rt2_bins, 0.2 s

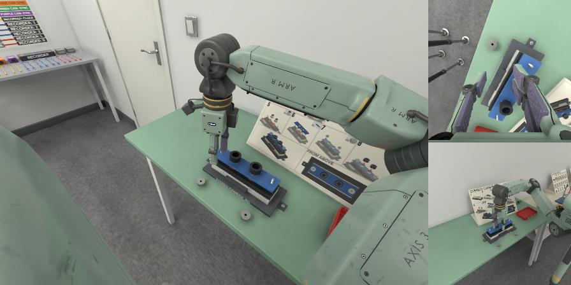R 504 276 140, 1 1 -100, 92 38 1, 46. Base. Camera 221 54 477, 59 49 -64, 63 -77 0

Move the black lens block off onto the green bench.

0 151 104 129 127 129 84 103 128 128 128
